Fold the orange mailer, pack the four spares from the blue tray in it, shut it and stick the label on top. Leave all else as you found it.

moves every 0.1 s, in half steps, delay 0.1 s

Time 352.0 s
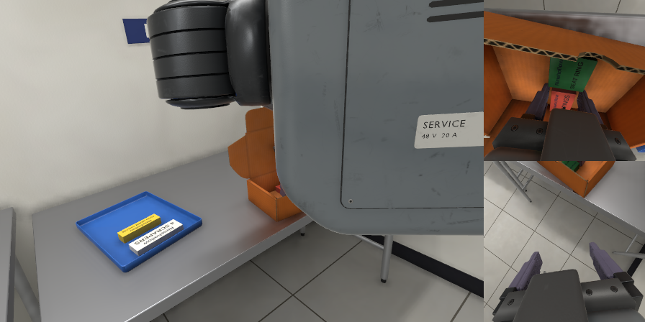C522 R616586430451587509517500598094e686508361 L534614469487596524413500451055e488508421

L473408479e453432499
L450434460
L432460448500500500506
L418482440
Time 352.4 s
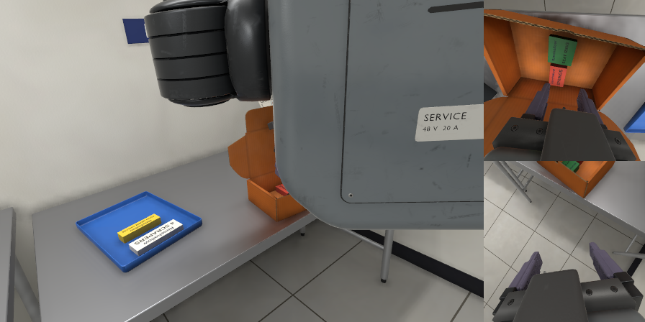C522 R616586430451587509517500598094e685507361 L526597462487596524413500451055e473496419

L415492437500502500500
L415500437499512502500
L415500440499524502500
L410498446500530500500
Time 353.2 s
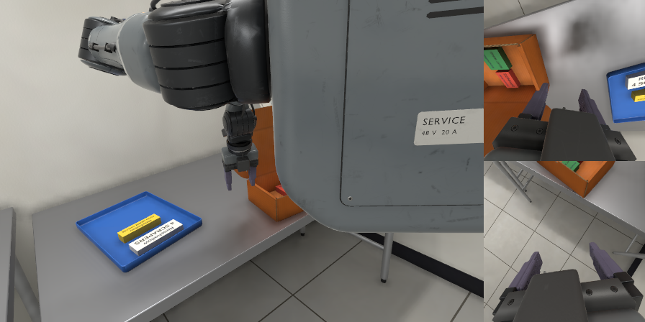C522 R616586430451587509517500598094e686508361 L487595439495596527402500482061e426494393

L395502493500536500500e413532386
L393504491500536500500
L396502491500536500500
L397506487500536500500
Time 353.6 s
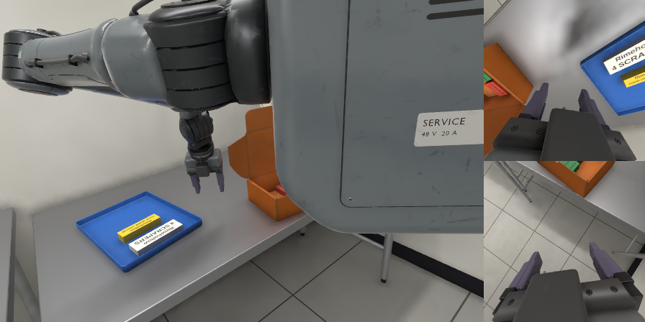C522 R616586430451587509517500598094e686508361 L463595437503596527400500509061e410500368

L397508484500536500500
L396508481500536500500
L396508481502536501500
L397510479502536501500
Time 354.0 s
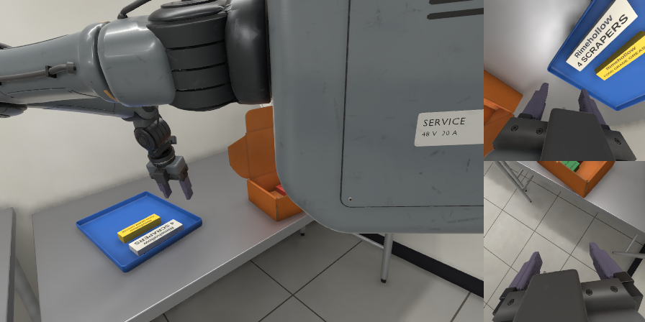C522 R616586430451587509517500598094e686508361 L443596434510596526405501532061e406504354

L399510481499536502500
L399510481499536502500
L404516484500534500500
L425536493502524501500
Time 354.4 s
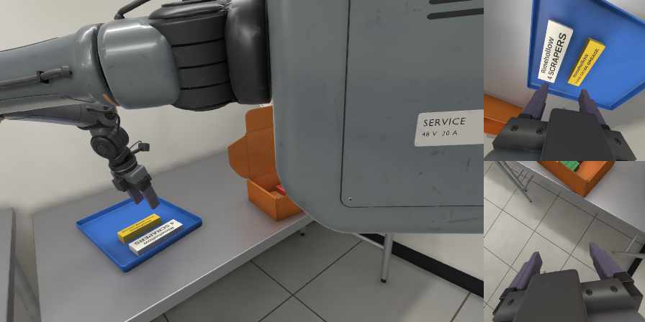C522 R616586430451587509517500598094e686508361 L418599429517596522420500559061e405505345

L454554505502514501500
L480540507499508502500
hold
hold
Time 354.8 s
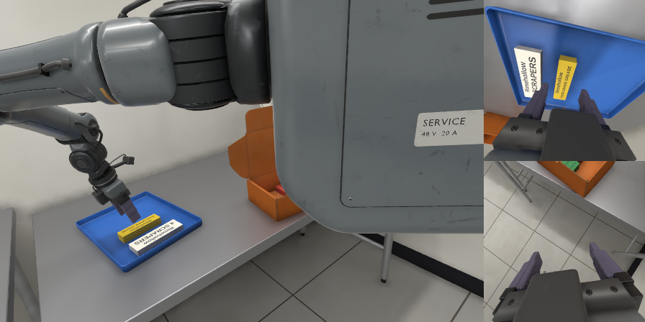C522 R616586430451587509517500598094e686508361 L409607429519596520426500567061e405505350

hold
hold
hold
L514536508500500500492
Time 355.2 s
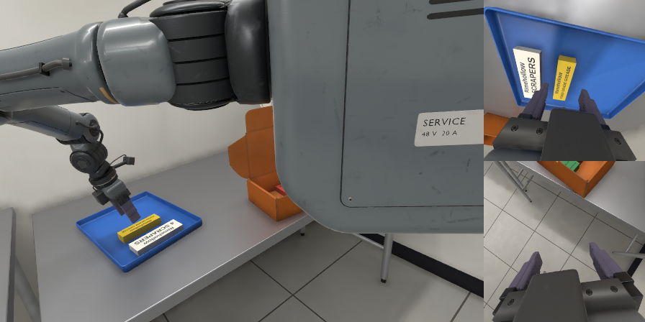C522 R616586430451587509517500598094e686508361 L409607429518596520426500567061e405505350

L525568514
L520566510
L506544502
L500522497503498500480
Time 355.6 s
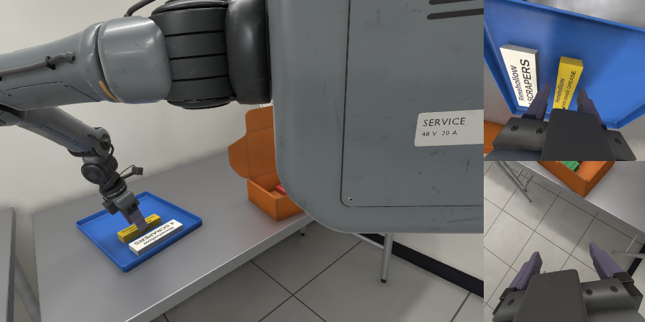C522 R616586430452587509517500598094e686508361 L413619431518596520426500567053e407506358

L498508499
L500502500500500500500
hold
hold
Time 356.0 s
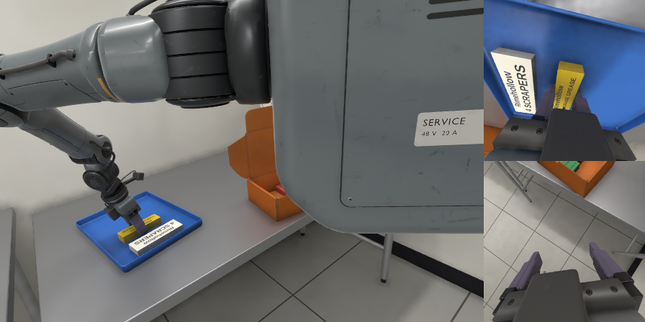C522 R615586430451587509517500598094e686508361 L412621431518596521426500567035e407506358

L501454498
L507412498500498500497
L529410502500490500500
L558430507500482500500
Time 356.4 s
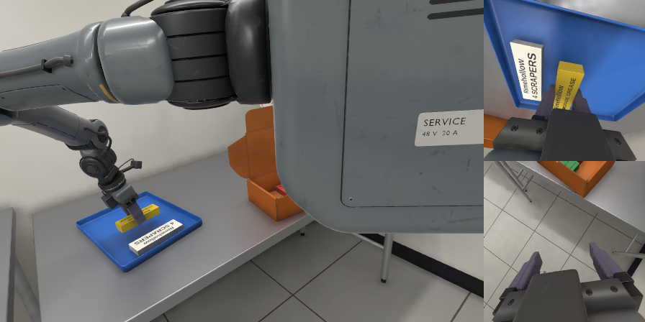C522 R615586430451587509517500598094e686508361 L415607431518596522423500564035e405505350

L581454512500474500500
L589472512498466499500
L590482514498464499500
L592484515500464500500
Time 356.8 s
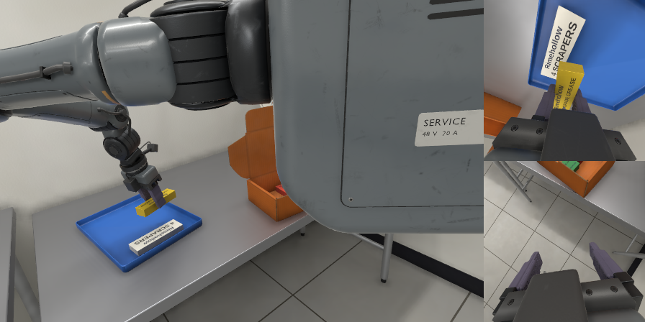C522 R616586430451587509517500598094e686508361 L434599433512596525410500544035e405504351

L593486513500464500500
L593484513500462500500
L592486515500462500500
L591488512501464498500
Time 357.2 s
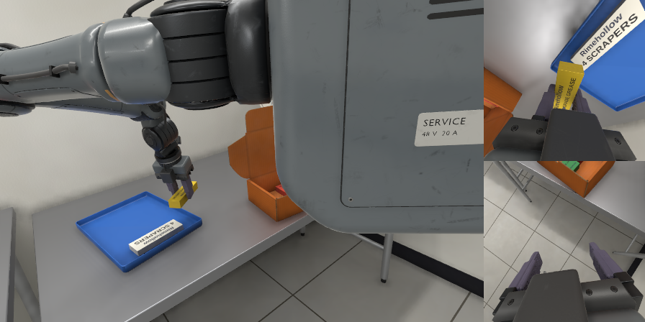C522 R616586430451587509517500598094e686508361 L454596436504596527402499517035e409503363

L594490509500464497500e536488585
L594494506498462499500
L592494508500462500500
L595498504500462500500
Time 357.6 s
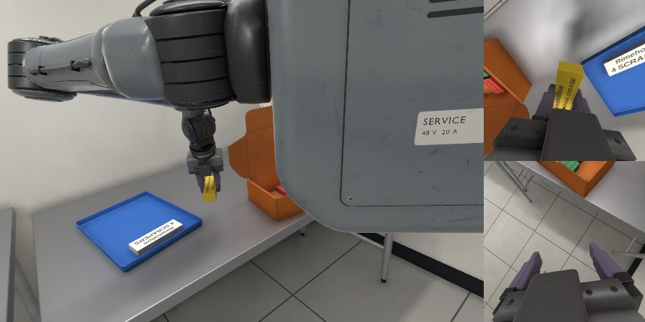C522 R616586430451587509517500598094e686508361 L475595438497596528401500490035e418501383

L594500509500462500500
Re500502500 L593500516500462500500e594494597
Re500504500 L592500525500462500500e606478591
L587500534500466500500e615466580
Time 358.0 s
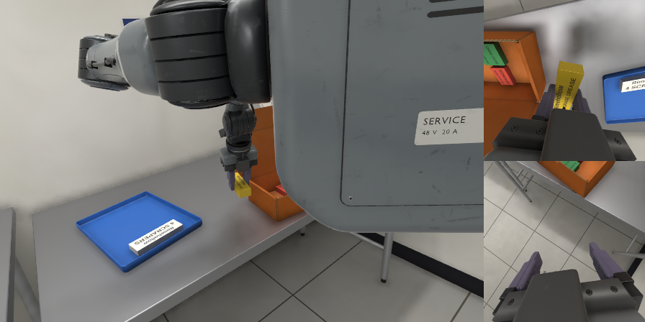C522 R616586430451587509517500598094e685508361 L496595441489596526408500462035e439499405

Re500496500 L587498544500478500500e610474564
L588498550500490500500e601488549
L591500555500496500500e598498540
L590502556e598510533
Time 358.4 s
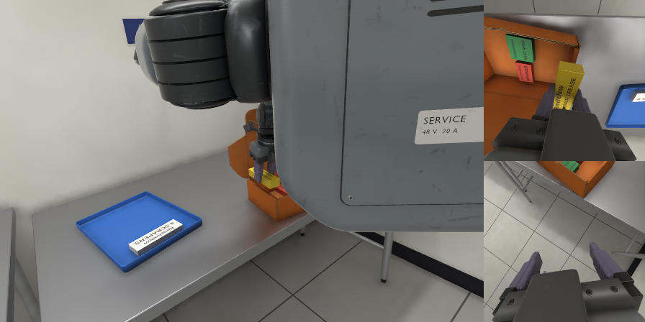C522 R616586430451587509517500598094e686508361 L515595452486596524412499452035e462496417

L591500555e593506523
L590500556
L589500558
L587502557
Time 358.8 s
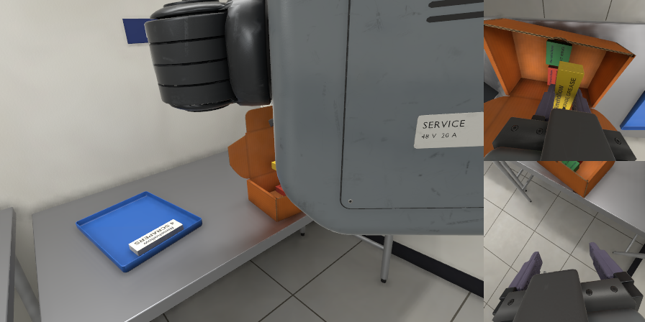C522 R616586430451587509517500598094e686508361 L535595465486596524412499452035e485499421

L581516559
L569528558
L540520536501500498500
hold
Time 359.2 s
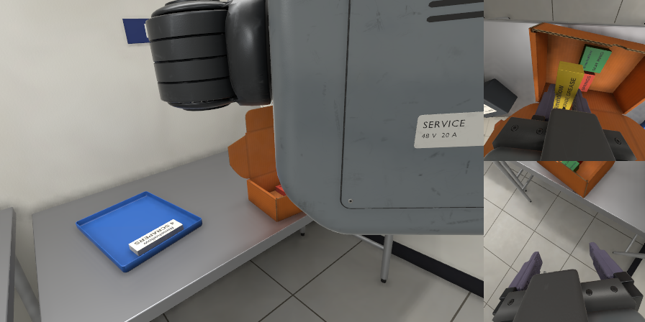C522 R616586430452587509517500598094e686508361 L551599475487596523412500452035e505505419

hold
hold
hold
hold
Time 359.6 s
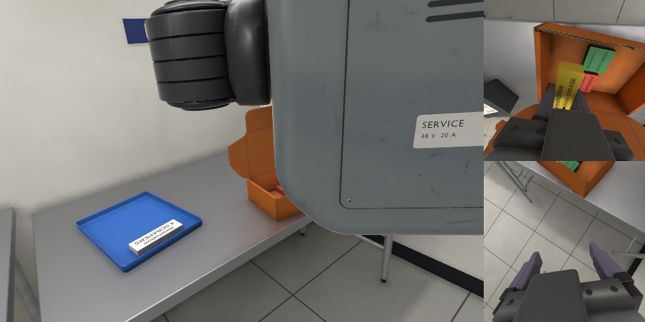C522 R616586430451587509517500598094e686508361 L550599476487596524412500452035e505504419

L500538500
L501574498
L501586496
L500578500
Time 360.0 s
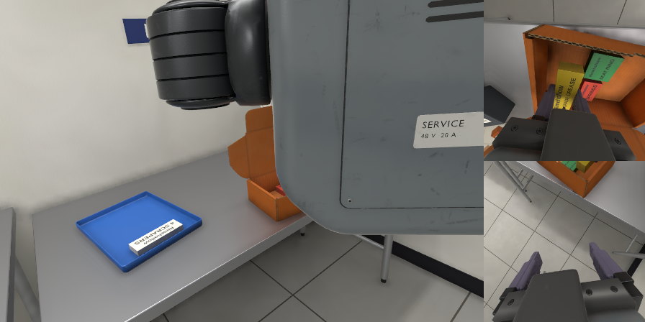C522 R616586430451587509517500598094e686508361 L550610475487596524412500452035e507510419

L498558503
L498536503500500500511
L499516502
hold
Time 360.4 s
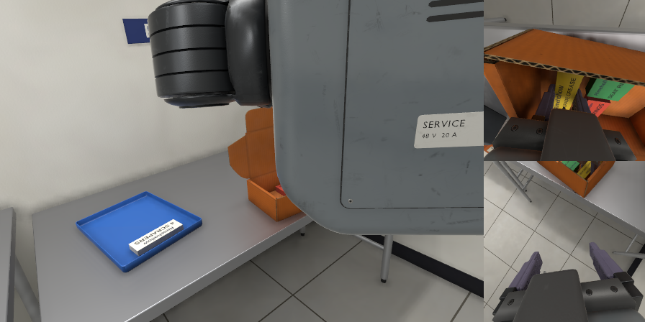C522 R616586430451587509517500598094e686508361 L550621476487596524412500452035e511519416

hold
hold
hold
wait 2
L500452500
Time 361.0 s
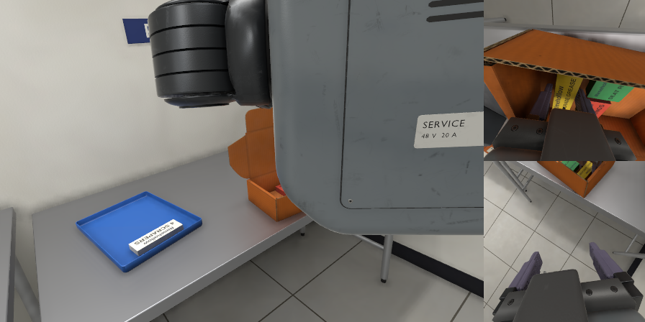C522 R616586430451587509517500598094e686508361 L550621476487596524412500452046e511519416

L500406497e468430519
L486392492
L470406477
L445436460
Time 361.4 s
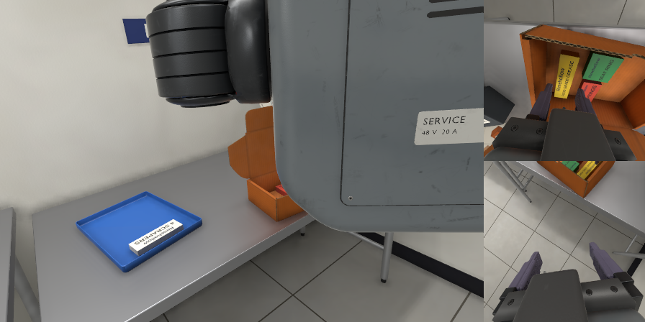C522 R616586430451587509517500598094e686508361 L548603474487596524412500452046e500504420

L422464448500500500530
L411484442
L409494441499502502500e393480489
L408498442499512502500e398480482
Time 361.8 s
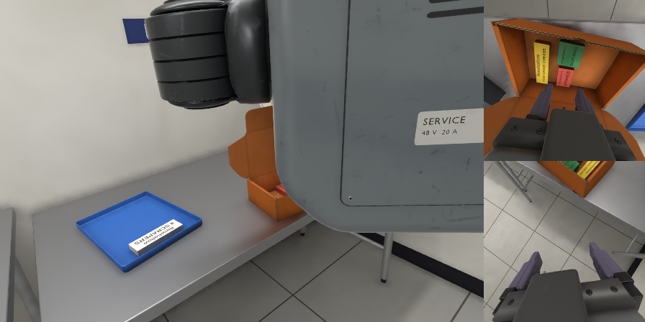C522 R615586430451587509517500598094e686508361 L531595463487596525412500452047e476498420

L407500441497522500500
L407500441498530499500
L407500441500534500500
L407500444500536500500
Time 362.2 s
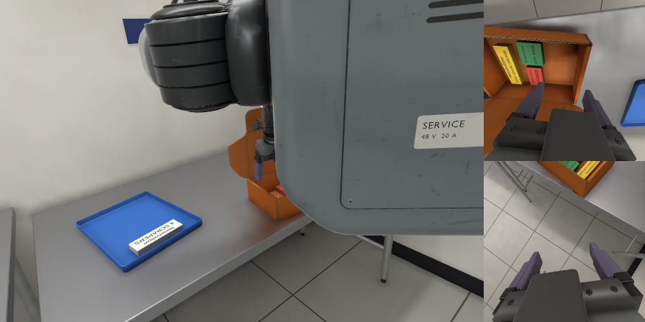C522 R616586430451587509517500598094e686508361 L511595450492596527405500469076e450495411

L405500450500536500500
L402498460499534502500e390498413
L397500469499534502500e400502406
L395500483500536500500e406506393
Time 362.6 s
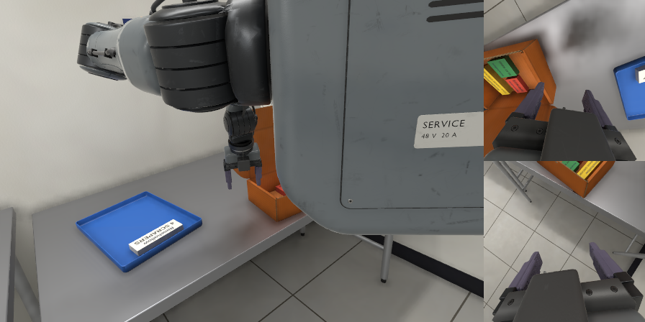C522 R615586430451587509517500598094e686508361 L489595440499596528400500496076e426495393

L394502487500536500500e416518386
L394502484500536500500e427532384
L393504479500536500500
L396508468500536500500
